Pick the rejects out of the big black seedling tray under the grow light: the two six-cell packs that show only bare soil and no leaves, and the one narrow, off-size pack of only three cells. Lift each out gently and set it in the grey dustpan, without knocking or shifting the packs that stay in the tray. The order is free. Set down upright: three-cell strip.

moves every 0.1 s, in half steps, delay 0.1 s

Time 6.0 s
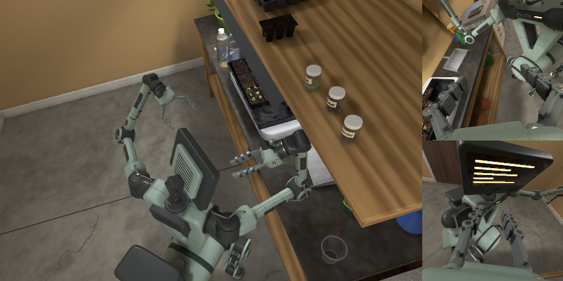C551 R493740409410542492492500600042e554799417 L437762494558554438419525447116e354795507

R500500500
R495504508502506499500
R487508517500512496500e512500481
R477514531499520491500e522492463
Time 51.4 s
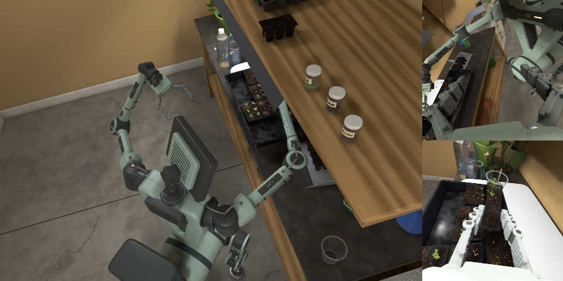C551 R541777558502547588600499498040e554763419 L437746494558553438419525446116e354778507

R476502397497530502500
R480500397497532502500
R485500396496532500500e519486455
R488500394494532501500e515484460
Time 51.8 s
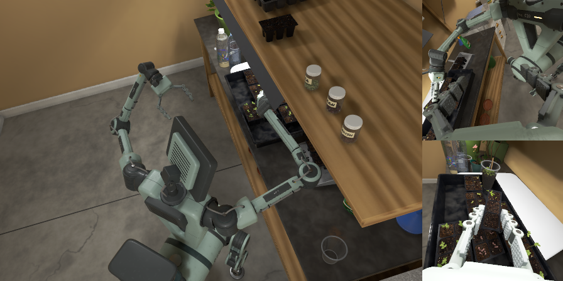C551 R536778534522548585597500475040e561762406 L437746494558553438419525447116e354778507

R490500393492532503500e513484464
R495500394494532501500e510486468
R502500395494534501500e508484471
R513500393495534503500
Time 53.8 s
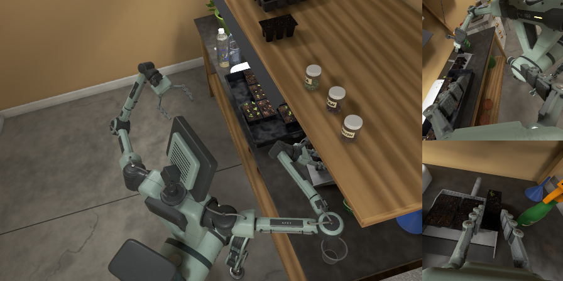C551 R587793442584553507508500400040e567767359 L437746494558554438419525446116e354778507

R501564497
R500554500
R500542500500500500500
R498528501
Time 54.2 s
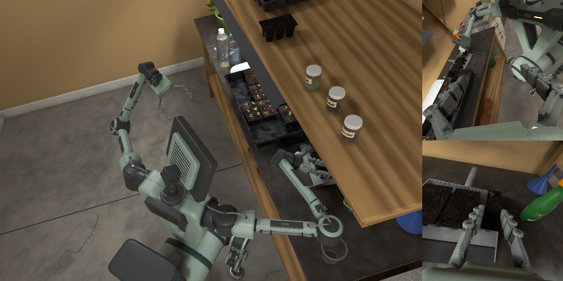C551 R588806441585553506507500400040e567770358 L437746494558554438419525447116e354778507

R498518501500500500510e500500504
R500510500500500500508e501492502
Re499494503
hold
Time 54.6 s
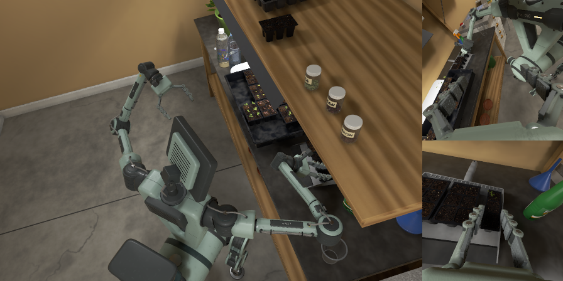C551 R588809441585552506507500400043e567769359 L437746494558554438419525447116e354778507

hold
hold
hold
hold
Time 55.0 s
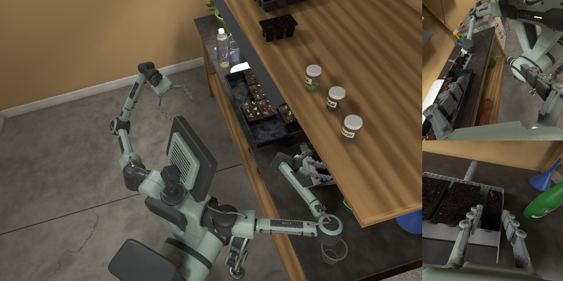C551 R588809441585553506507500400048e567769359 L437746494558554438419525447116e354778507

R500490500
R498478501
R492462505499496503500
R483452511499488506500
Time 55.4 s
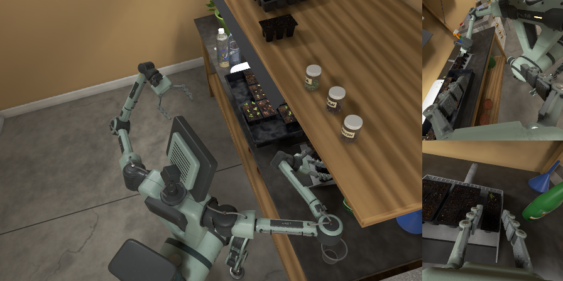C551 R587805442584553507508500400048e567768359 L437746494558554438419525447116e354778507

R471458518497480511500
R459472525498472515500
R452480532498468515500
R450482534497466514487
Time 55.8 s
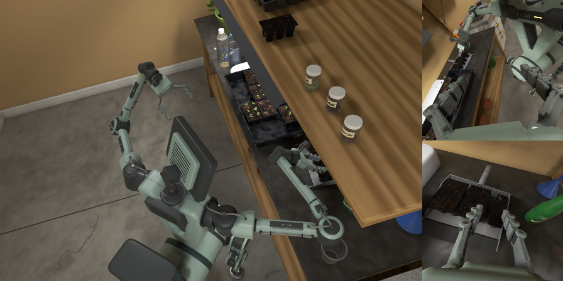C551 R579797447576562522527500404048e566766356 L437746494558554438419525447116e354778507

R450486534494464513500
R450488534496464512500
R449488535496464509500
R447490536495464508500
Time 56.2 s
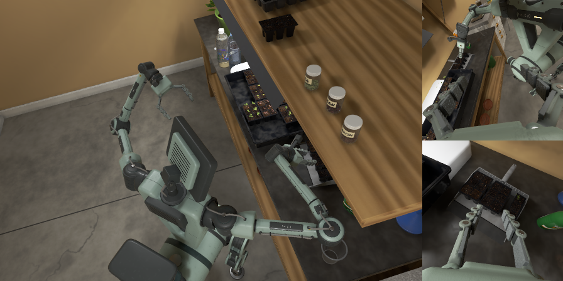C551 R567794454562569538552500415041e566765355 L437746494558554438419525447116e354778507

R445488537497464507500
R447488536496464505500
R447488536498464504500e501490506
R445490537499464503500e501490506
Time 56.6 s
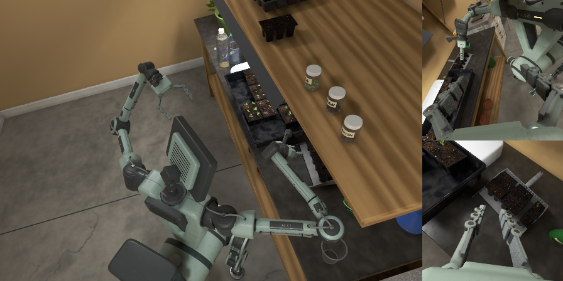C551 R555792462547572551573500432035e566763358 L437746494558554438419525447116e354778506

R444490535498462501500e501490509
R444490535498462501500e502494511
R447488536501462502500
R445490537501462502500
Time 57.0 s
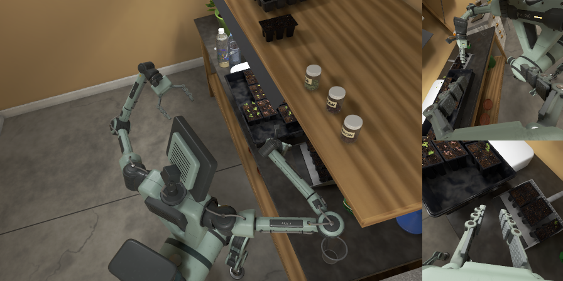C551 R543790470531573561590500455035e567762360 L437746494558554438419525447116e354778507

R445492537500464500500
R447492536502464499500
R447492536503462501500
R445494537503462501500
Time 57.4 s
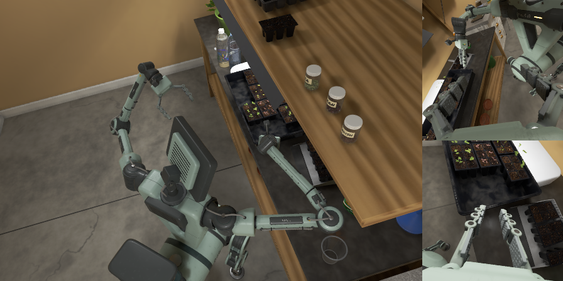C551 R531788477513572568598499482035e567762365 L437746494558554438419525447116e354778507

R446494538504464500500
R446494538506464501500
R447500536506464501500e502500522
R450504534506466501500
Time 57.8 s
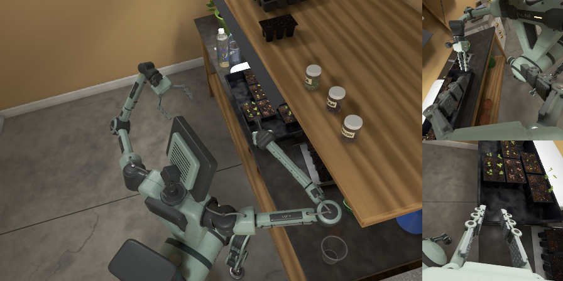C551 R519787486493570571600500510035e568762372 L437746494558554438419525447116e354778507

R462504526506474501500
R477504517503482501500
R489502509
hold
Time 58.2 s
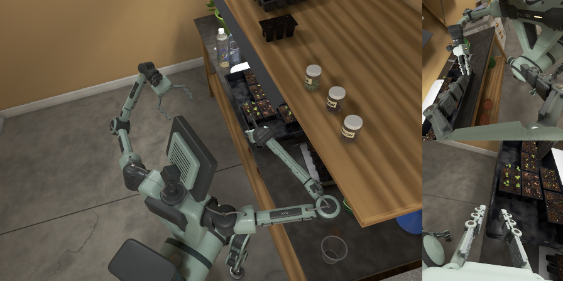C551 R513788490483569571597500524035e568763376 L437746494558554438419525447116e353778506

hold
hold
hold
R500510500
R499520498
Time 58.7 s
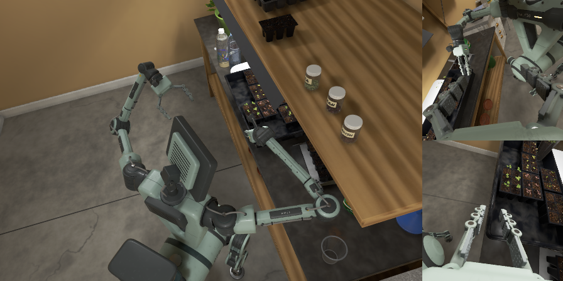C551 R513788490483569571597500524035e568763376 L437746494558554438419525447116e353778506

R502524499
R502524499
R500524500
R500522500
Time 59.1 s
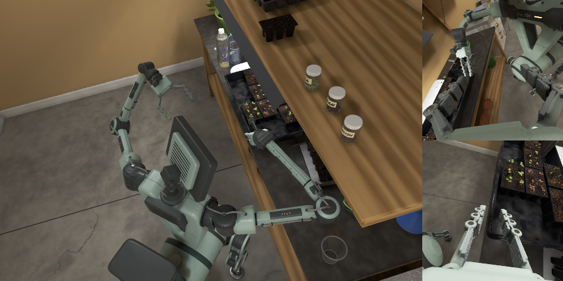C551 R513794490483569571597500524035e568765375 L437746494558554438419525447116e353778506

R500520500
R500516500
R500510500
hold
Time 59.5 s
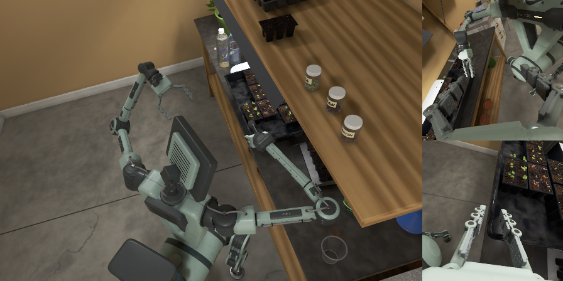C551 R513797490483569571597500524035e568767375 L437746494558554438419525447116e353778506

hold
R500500500500500500465
hold
hold
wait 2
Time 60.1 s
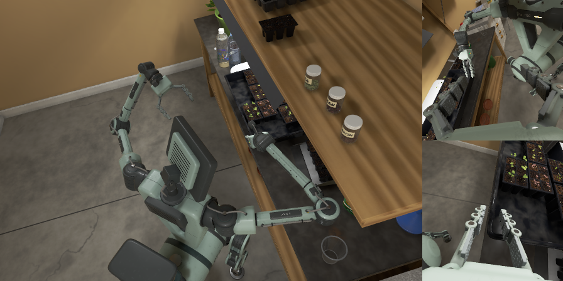C551 R513797490483569571597500524025e568767375 L437746494558554438419525447116e353778506

hold
hold
hold
R500500500501500502500
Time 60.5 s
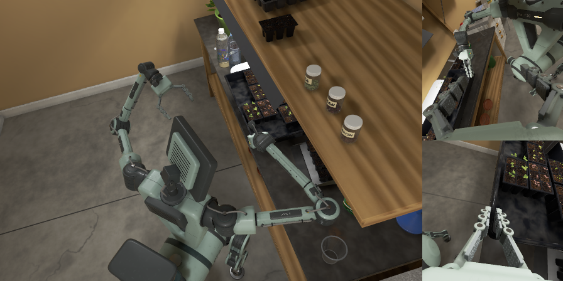C551 R513797490483569571597499524011e568767375 L437746494558554438419525447116e353778506

R501500509
R503500517
R507500526
R509500532
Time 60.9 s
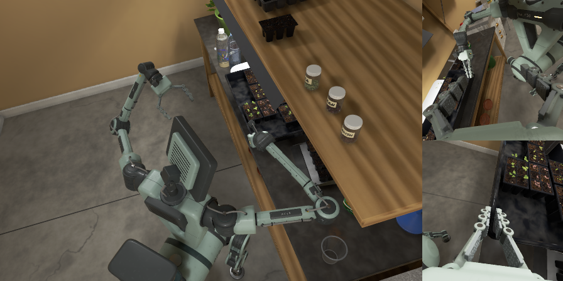C551 R513797492483569571597499524011e568767377 L437746494558554438419525447116e353778506

R508500535
R508500535
R508500535e497494525 Le500502500
R508500535
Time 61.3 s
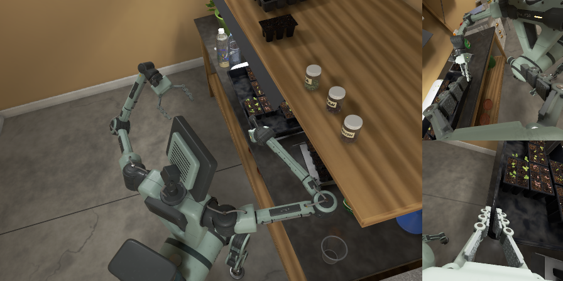C551 R515797499483569571597499524011e567767384 L437746494558554438419525447116e353778506

R507500533
R507500533
R506500529501498502500
R504500521
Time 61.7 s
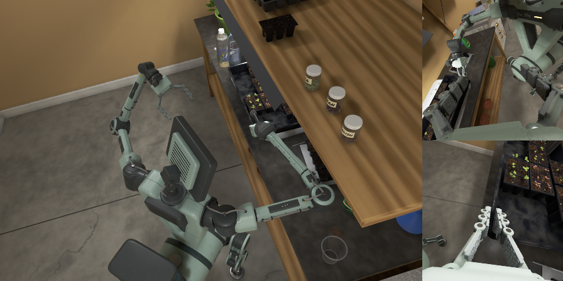C551 R516797507483569571597499524011e566766389 L437746494558554438419525447116e354778507

R502500511
hold
hold
L505504508501496502460
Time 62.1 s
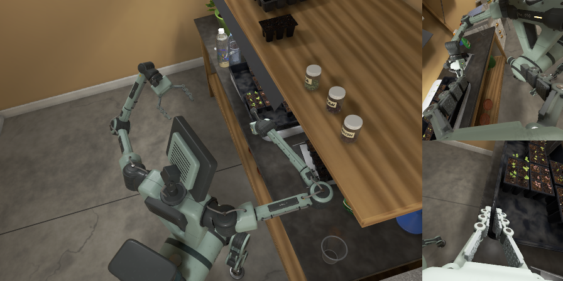C551 R517797509483569571597499524011e566767390 L437746494558554438419525447116e354778507

L513508518502492503460
L527514532503488508460
L540520548505482511500
L551528562507474515500
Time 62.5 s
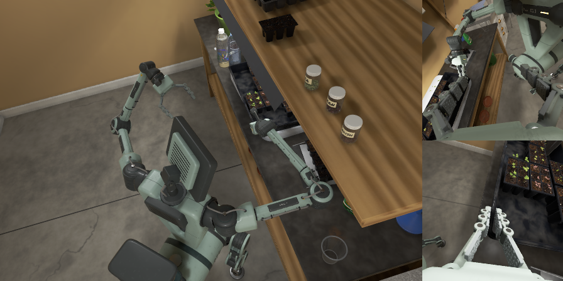C551 R517797509483569571597499524011e566767390 L441748499559557443422523441114e357777508

L558532574507468515460
L562534579506466513460
L563536581504466514460
L563534581503464512460
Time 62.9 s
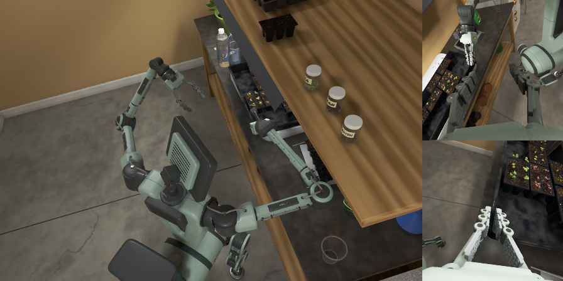C551 R517797509483569571597499524011e566767390 L454755516563566459435517426062e364775511

L563534581502464511460
L561534582500466507460
L562536584497466507500
L562536584497464507500
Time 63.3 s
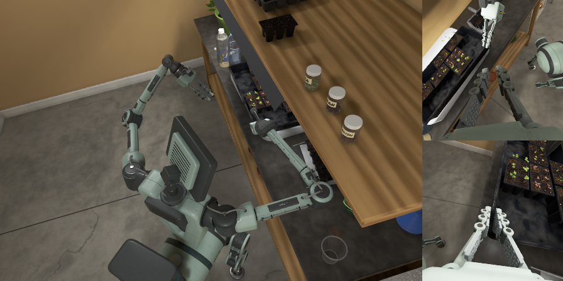C551 R517797509483569571597499524011e566767390 L467763533566571474454511412004e373773513

L563536581498464504500
L561536582498466501500
L561536582498466501500
L561534582497464502500
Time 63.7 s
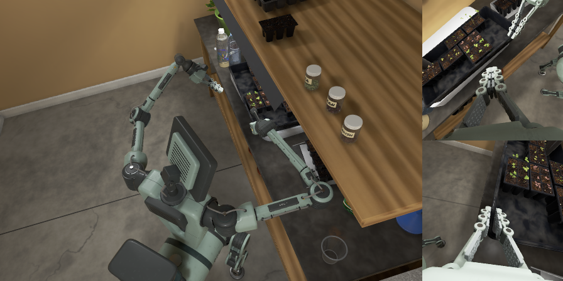C551 R517797509483569571597499524011e566767390 L480771552568572489477507403000e383772514

L561534582496464500500
L561534582496464498500
L561534582496464498500
L559534583499466498500
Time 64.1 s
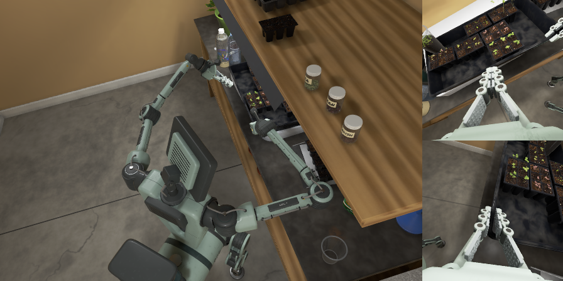C551 R517797509483569571597499524011e566767390 L493778569569573503502502400000e398769513

L556536578499468498500
L543538561499472498500
L527544542499480498500
L510544524
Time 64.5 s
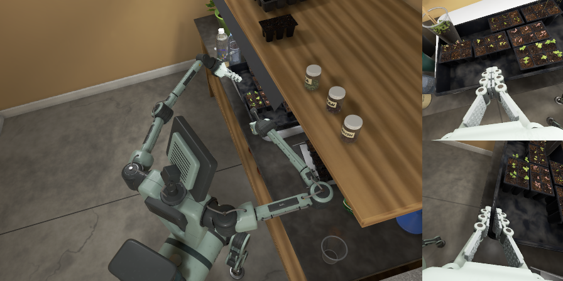C551 R517797509483569571597499524011e566767390 L503787584567573515522500402000e412766511

L503540508502496499500
L498530501
L497520499
L498510501
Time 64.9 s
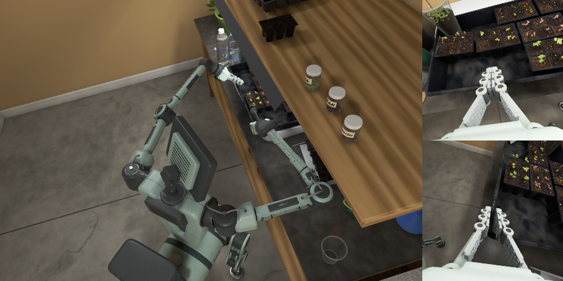C551 R517797509483568571597499524011e566767390 L504794586567572517525500403000e410771511

L500504500
hold
hold
R500500507
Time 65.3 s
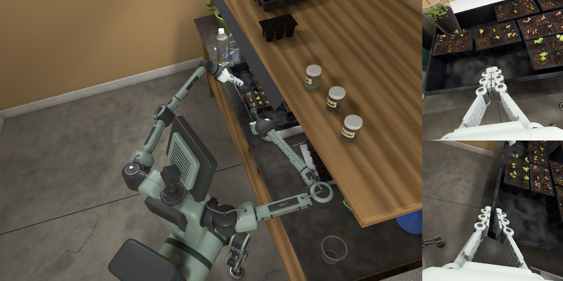C551 R517797509483568571597499524011e566767390 L503795586567572517525500403000e410771511

R502500515
R504500521
R504500521
R503500520
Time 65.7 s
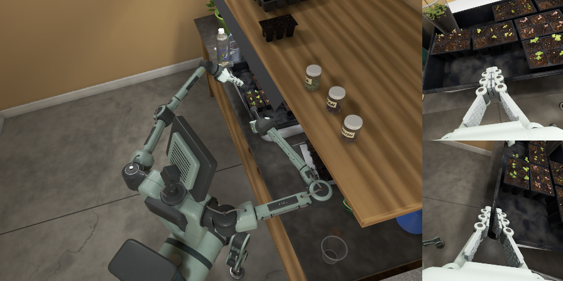C551 R517797512483568571597499524011e565767393 L503795586567572517525500403000e410771511

R504500521
R505500523
R507500522
R506500520
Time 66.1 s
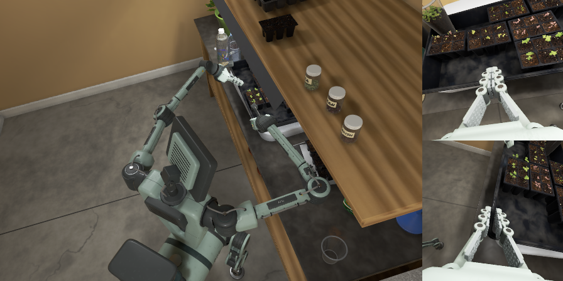C551 R518797516482569571597499525011e564767397 L504795586567572518525500403000e410771511

R506500517
R505500511
hold
R502500503499502503500
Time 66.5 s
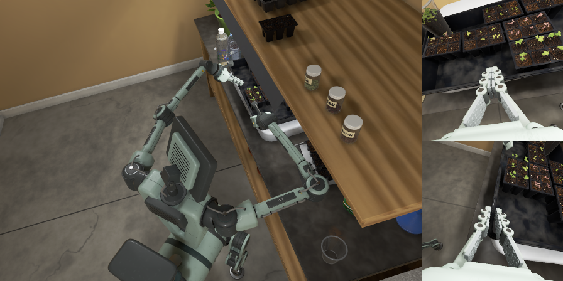C551 R518797519482569571597499526011e564767398 L504795586567572518525500403000e410771511

hold
hold
R502500503501502502524
hold
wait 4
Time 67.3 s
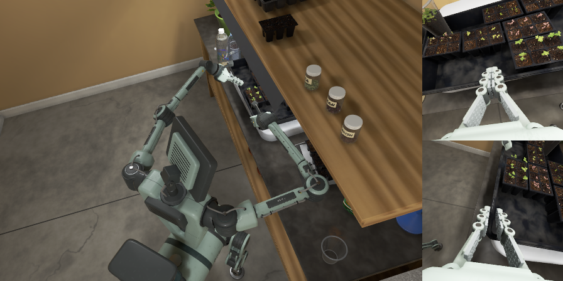C551 R519797519482568571597499525025e564767398 L504795586567572518525500403000e410771511

hold
hold
R500498500
R499492498501500502500 L498496501
R500482496504500502500 L497484499
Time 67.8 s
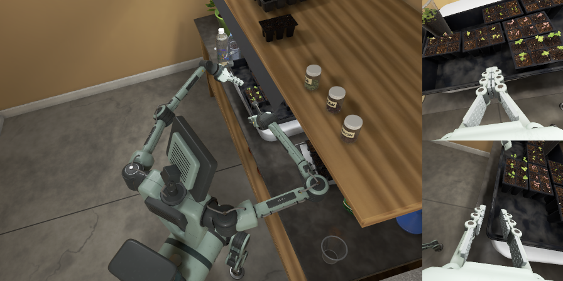C551 R519797519482568571597500525035e564767398 L504795586567572517525500403000e410771511

R498466489507500500500 L498464497
R494452480508500502540 L495450492500500500540
R483454458506502501540 L481444477500500500540
R468460437503506501540e508476460 L465446458500500500540
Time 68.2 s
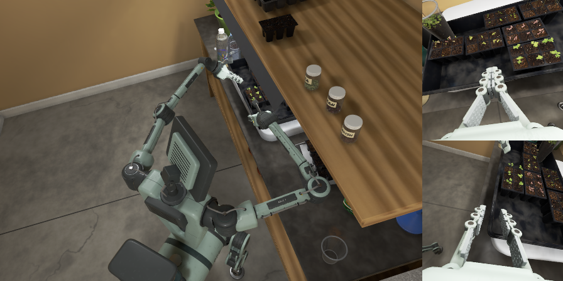C551 R518789516481564574597500525035e565765393 L502787584567572517525500403000e407767512

R461464426500506500540e507474455 L451452444500500500540
R459468424498506501540e505476459 L446456437499500498540
R466476434497504499540 L446458437499502498540
R472480447497504499540 L447460439498502501540
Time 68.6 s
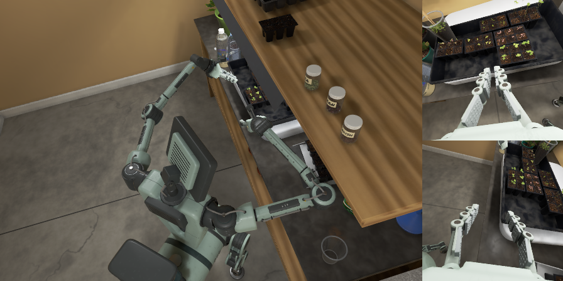C551 R510781499485564576598500520075e567760384 L492776572567572518526501403023e388770514

R479486463498502501540 L454466446498502501540
R488492477498502501536 L464472457497502499540
L475482471497502499540
R497500499 L485490483498500501540
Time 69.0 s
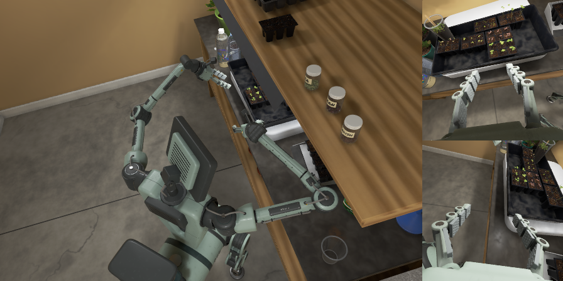C551 R506779492486564576598500518110e567759382 L483769561568572518525500403080e379770514

L493496493498500501529
hold
hold
L502500499
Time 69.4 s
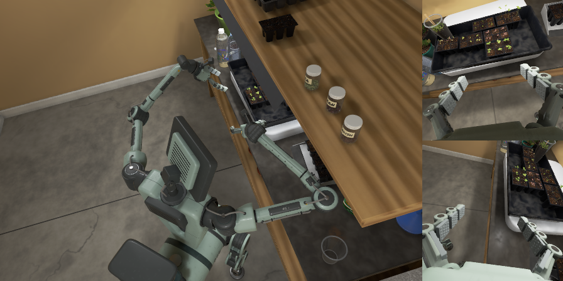C551 R506779492486564575598500518116e567759382 L482768560567572518525500403116e378770513

hold
hold
hold
hold
